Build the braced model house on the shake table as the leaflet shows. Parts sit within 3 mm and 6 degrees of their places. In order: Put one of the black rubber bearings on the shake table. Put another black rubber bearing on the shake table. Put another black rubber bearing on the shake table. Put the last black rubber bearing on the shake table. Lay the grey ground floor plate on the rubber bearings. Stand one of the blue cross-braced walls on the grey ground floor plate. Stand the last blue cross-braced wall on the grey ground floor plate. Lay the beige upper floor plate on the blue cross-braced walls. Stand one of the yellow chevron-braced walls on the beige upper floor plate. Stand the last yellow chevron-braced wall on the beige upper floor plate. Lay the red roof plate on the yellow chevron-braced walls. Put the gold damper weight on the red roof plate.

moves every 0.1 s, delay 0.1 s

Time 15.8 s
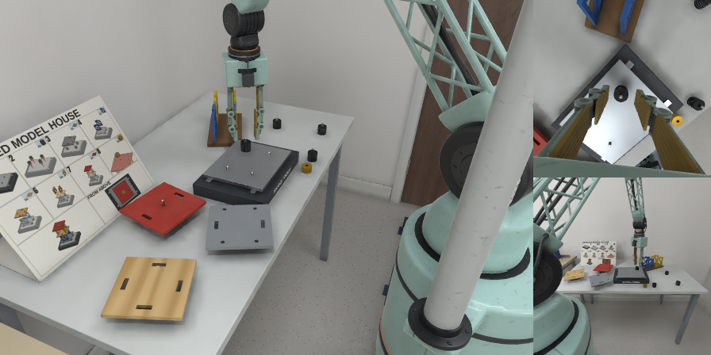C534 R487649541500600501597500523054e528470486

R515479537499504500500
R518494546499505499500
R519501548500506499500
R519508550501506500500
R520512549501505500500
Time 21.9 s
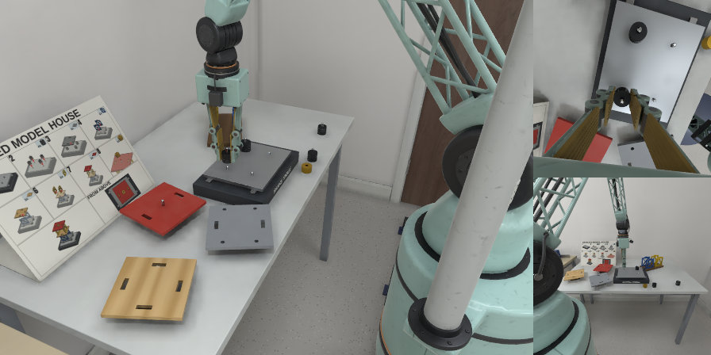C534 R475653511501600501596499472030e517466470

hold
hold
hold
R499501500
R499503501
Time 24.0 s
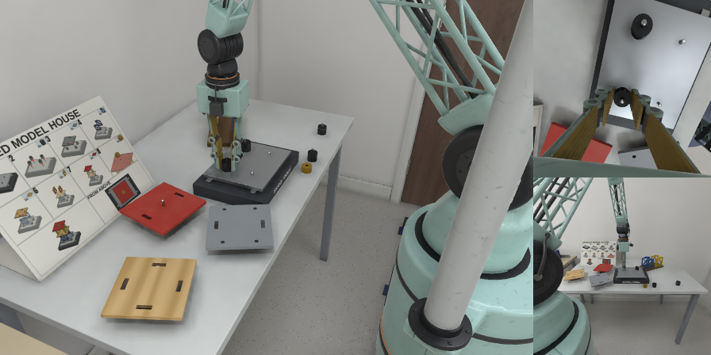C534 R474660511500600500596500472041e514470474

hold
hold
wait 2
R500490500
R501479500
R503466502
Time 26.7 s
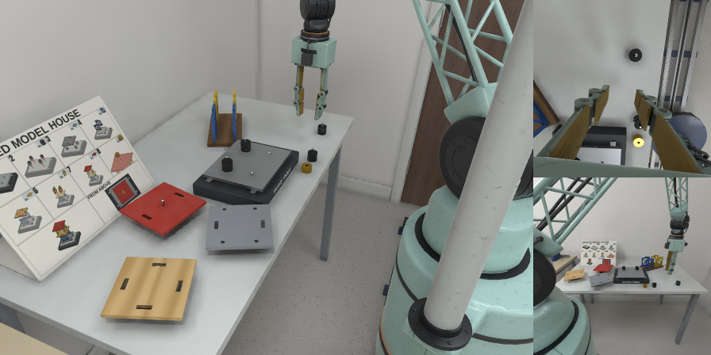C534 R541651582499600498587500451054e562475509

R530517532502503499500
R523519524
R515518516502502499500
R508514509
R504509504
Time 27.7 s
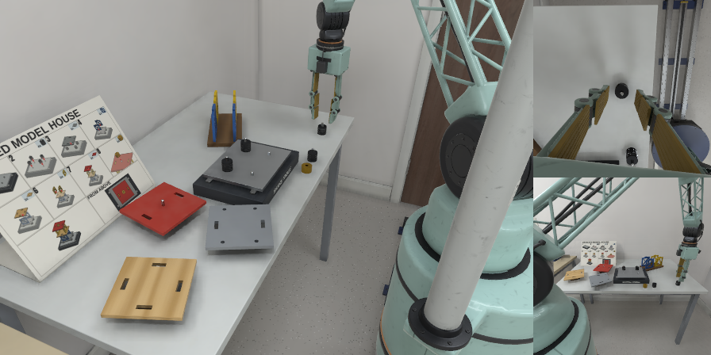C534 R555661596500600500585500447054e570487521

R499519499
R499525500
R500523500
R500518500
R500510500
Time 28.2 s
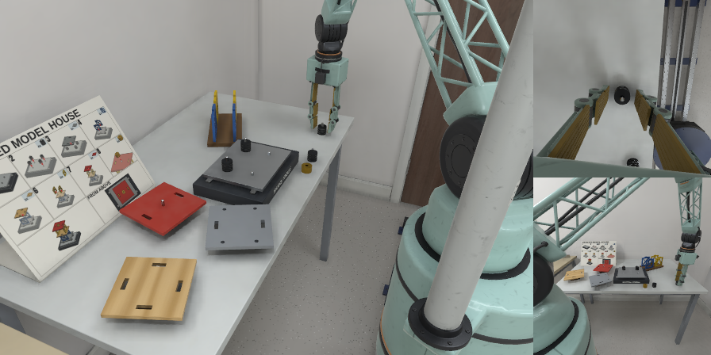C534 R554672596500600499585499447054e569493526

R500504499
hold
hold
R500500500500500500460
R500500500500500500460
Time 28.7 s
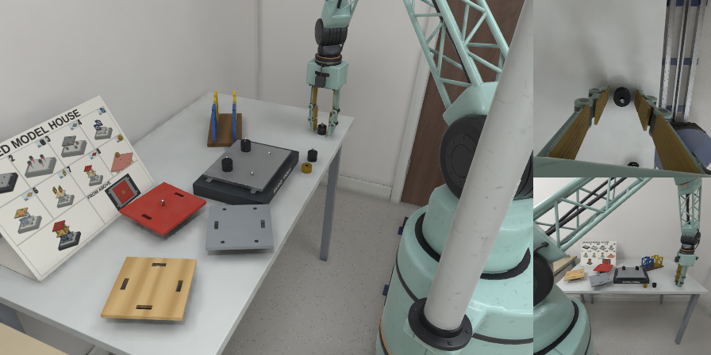C534 R554673596500600500585500447054e569494527

R500500500500500500460
R500500500500500500460
hold
hold
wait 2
R499490498
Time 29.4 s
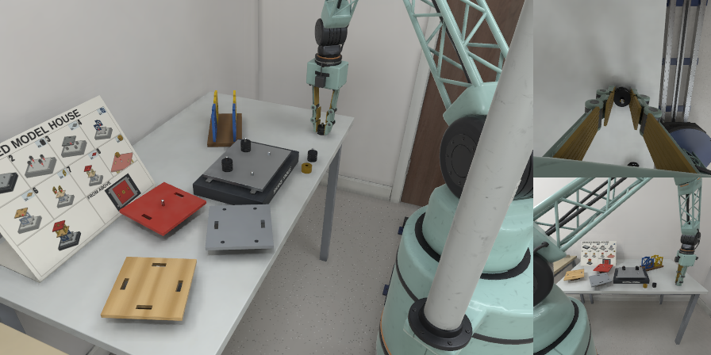C534 R554674596500600500585500447030e569494527

R496480495500501500500
R488473484500502500500
R479475474500503500500
R473478466499504499500
R471483462499504499500
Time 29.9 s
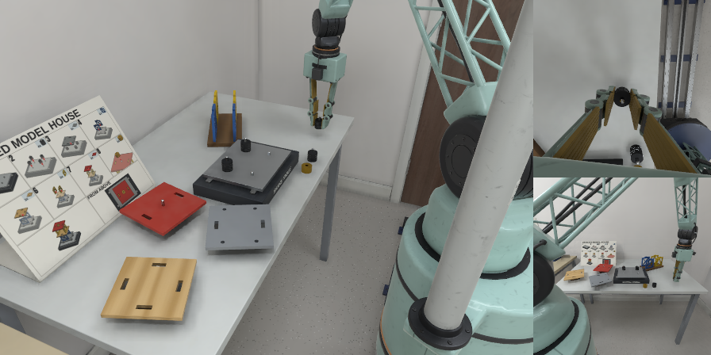C534 R549664589500600501583501445030e567485519

R469487460498504500500
R469487460498505501500
R469487460498505501500
R469486460498504501500
R469486460498504501500
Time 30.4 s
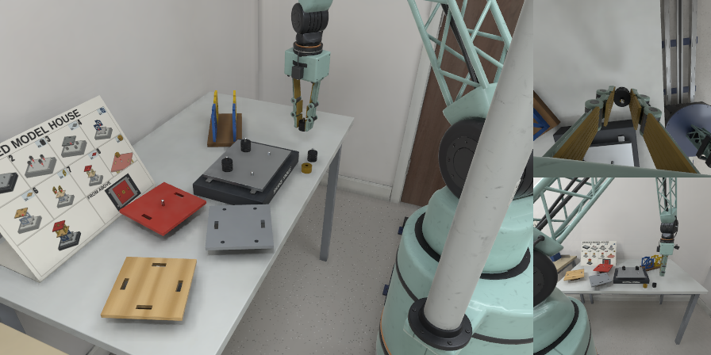C534 R533655567501600502578501438030e555473504

R468487460497505500500
R468488460497505500500
R468490460498505501500
R469494461498504501500
R471500463498504501500
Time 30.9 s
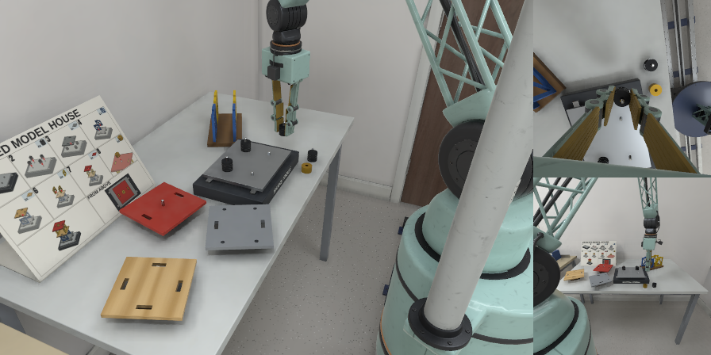C534 R517649547501600502573500432030e545464489

R479510473498503501500
R488517484498502501500
R494516493
R497510497
R499503499
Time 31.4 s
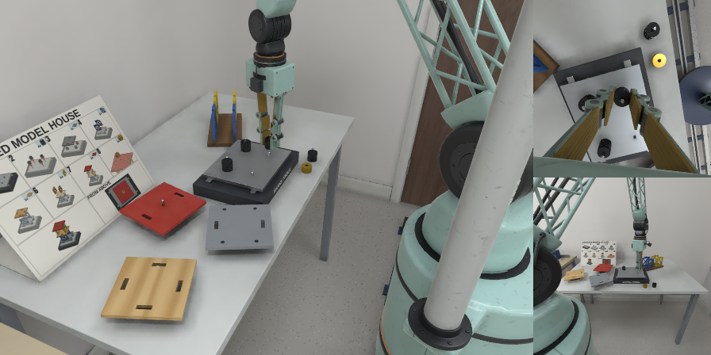C534 R506654532501600500569499427030e536465485

hold
hold
hold
R500502500
R500504500
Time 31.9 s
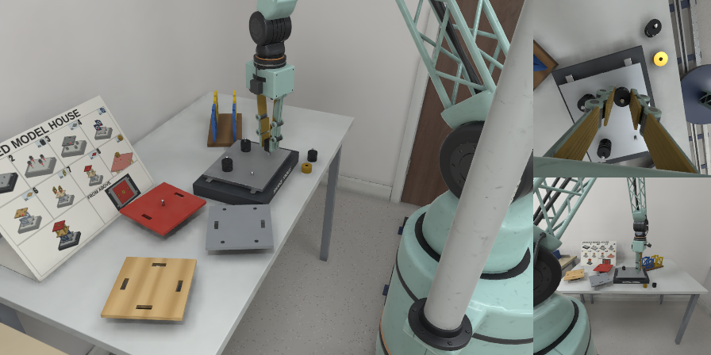C534 R505654532500600500569500427030e536466486

R500505500
R500505500
R500505500
R500505500
R500504500
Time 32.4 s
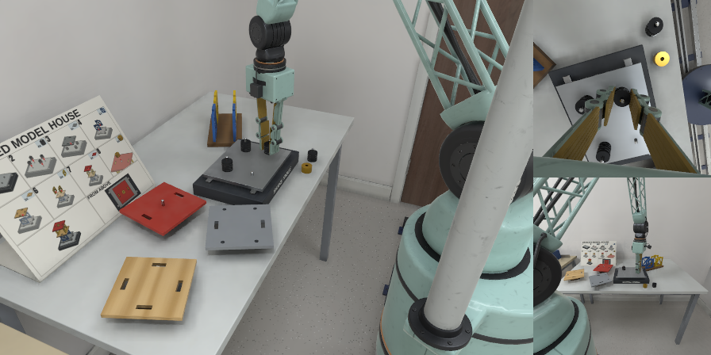C534 R505657532501600500569499427030e535467487

R500504500
R500504500
R500504500
R500503500
hold
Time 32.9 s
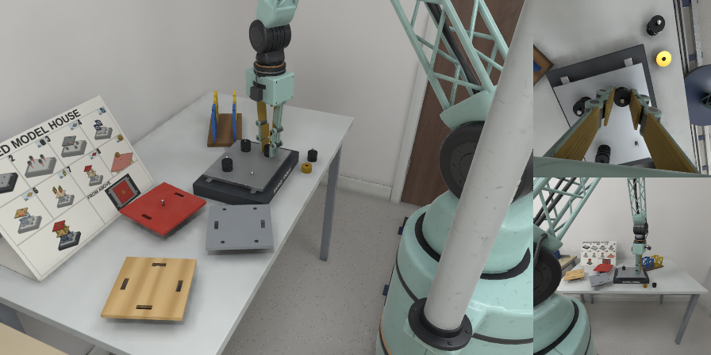C534 R505660532501600500569499427030e534469489

R500501500
hold
hold
R500501500500500500524
hold
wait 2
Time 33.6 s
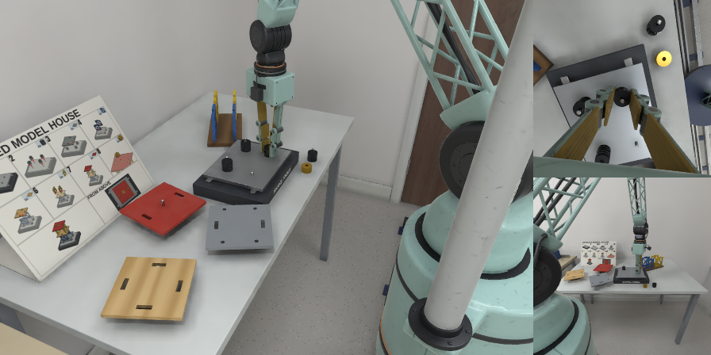C534 R505660532500600500569500427033e534469489

hold
hold
hold
hold
R500489500
R501477500
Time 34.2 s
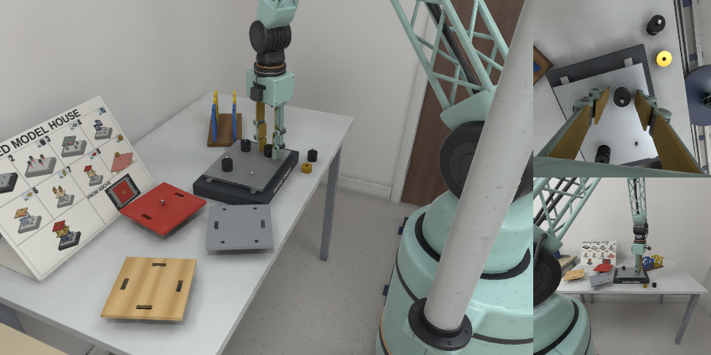C534 R505659532500600500569500427054e534469489

R506464502
R512460506
R526471512
R539489517
R545509520
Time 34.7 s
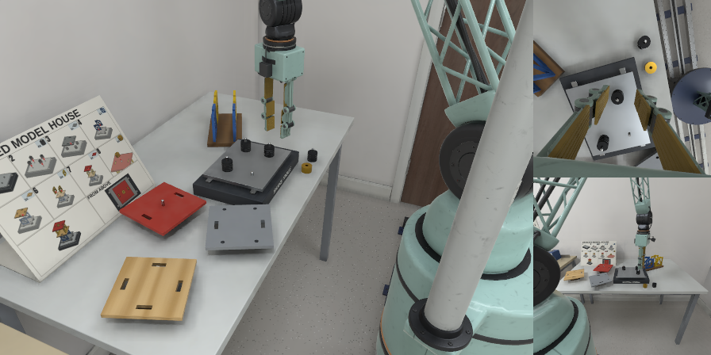C534 R513643536500600501569500427054e544458481

R545520520
R543528521
R541530518
R532527514
R521524509
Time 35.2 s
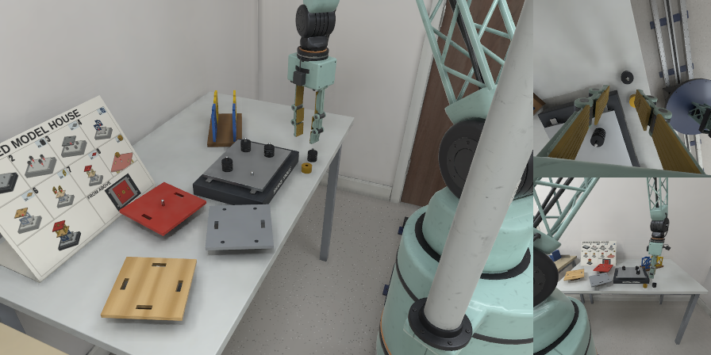C534 R537655546499600499569500427054e556464495

R512517505
R507511503
hold
hold
hold
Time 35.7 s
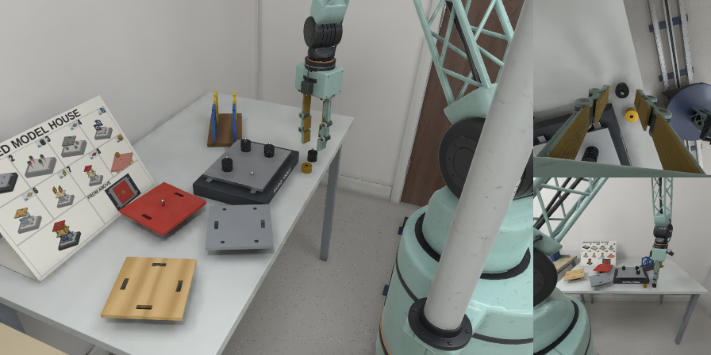C534 R541661548500600499569500427054e558470502

R500510500
R500520500
R500525500
R500522500
R500517500
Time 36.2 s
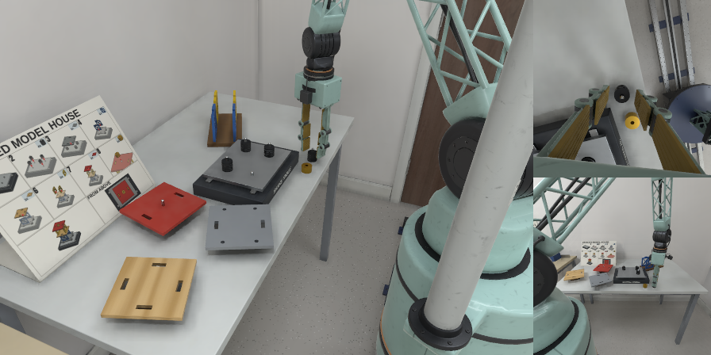C534 R541670548500600499569499427054e556475507

R500510500
R500504499
hold
hold
R500500500501500500460
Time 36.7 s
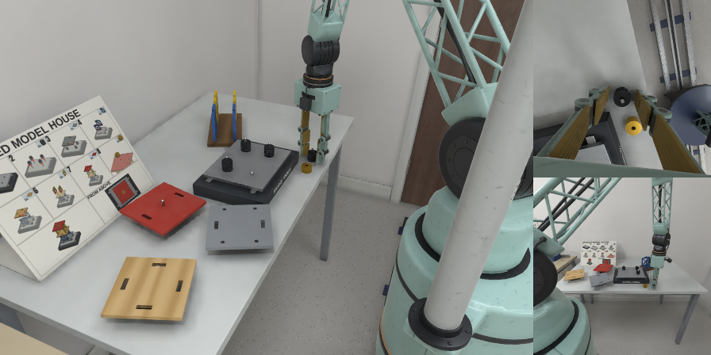C534 R541674548500600500569500427054e555478510

R500500500500500500460
R500500500500500500460
R501500501500500500460
hold
R500500500
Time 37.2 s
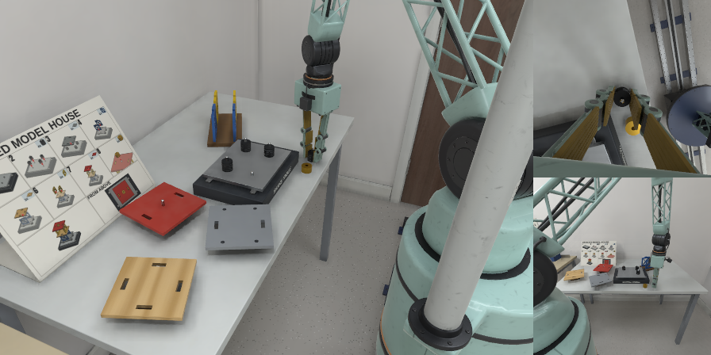C534 R541674548500600500569500427031e555478510

hold
hold
R500490499
R498479498
R495466495500499500500
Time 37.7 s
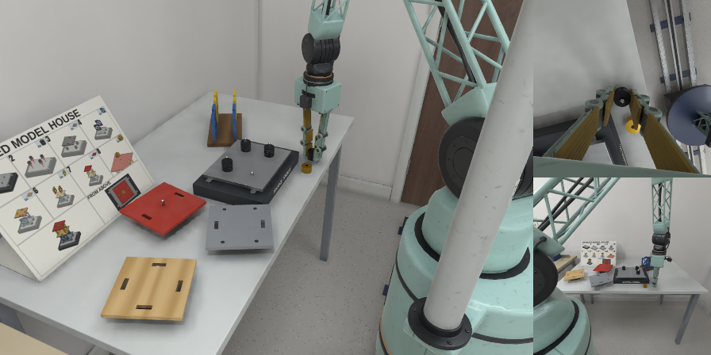C534 R541672548500600500569500427031e555477509

R491460492500497500500
R484458485499495500500
R477462479499493500500
R471468474499491499500
R469472471498490500500
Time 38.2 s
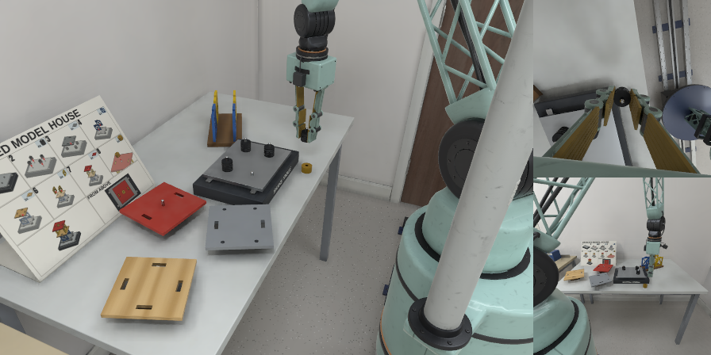C534 R533650540500600502575501434031e555461491

R466478468498489500500
R464484467498489501500
R462492466498489501500
R462500465498488501500
R462507465498488501500
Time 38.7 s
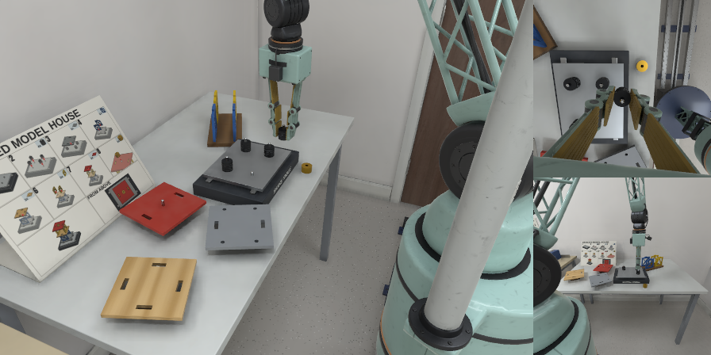C534 R514640522501600502587500451031e546453474

R463511466498489501500
R465516468498490502500
R469520471498490502500
R478522479499493502500
R488522488499496502500
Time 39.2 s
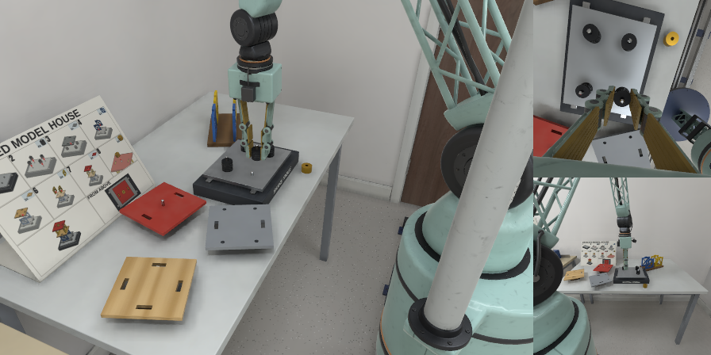C534 R496647506502600501595499468031e530456467

R495517495
R498510498
R500504499
hold
hold
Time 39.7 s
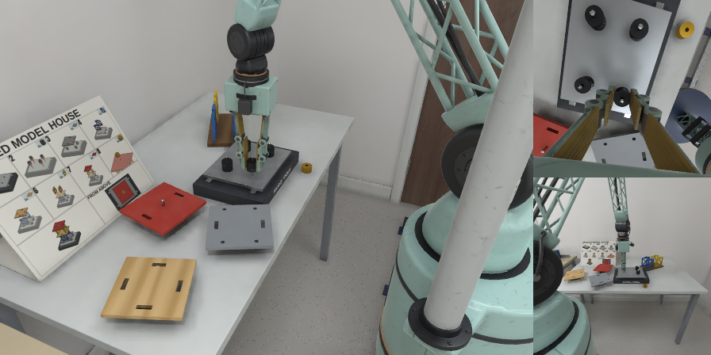C534 R493655503500600500596500471031e525461470

R499500500
R499502500
R500504500
R500505500
R500505500
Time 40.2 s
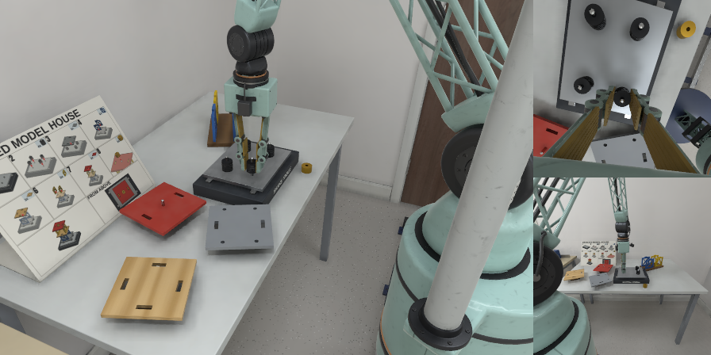C534 R493656503500600500596500471031e524462471

R500504500
R500504500
R500505500
R500505500
R500505500
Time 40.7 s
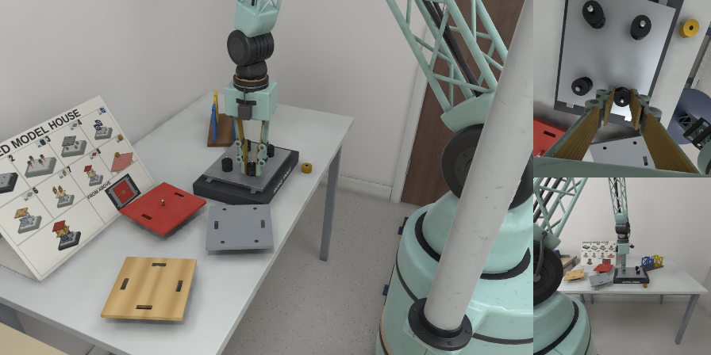C534 R493658503500600500596500471031e523463472

R500504500
hold
R500501500
hold
hold
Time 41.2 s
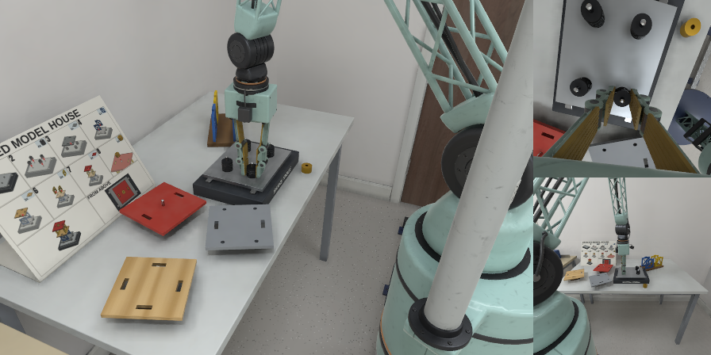C534 R493660503500600500596500471031e522464473

R500500500
hold
hold
hold
R500500500500500500523
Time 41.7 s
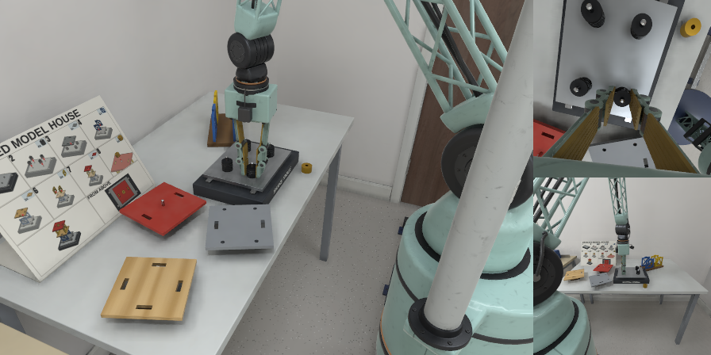C534 R493660503500600500596500471031e522464473

hold
hold
hold
hold
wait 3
R500491500
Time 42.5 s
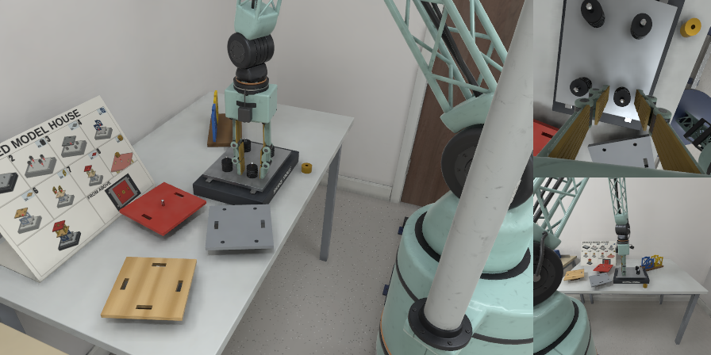C534 R493660503500600500596500471054e522464473

R500480499
R500467496500499500500
R499462492500498499540
R498469479499496499540
R495482465499493499540
